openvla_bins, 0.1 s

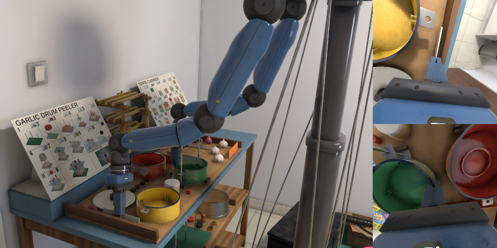R -50 167 1572, -9 98 15, -91 -14 39, 4. L -222 289 1202, 1 100 -5, -39 -5 -92, 2. Base. Camera 1480, 3 -95 -30

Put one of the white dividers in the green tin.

128 128 128 128 128 128 45 128 128 128 128 128 128 0 128 128 128
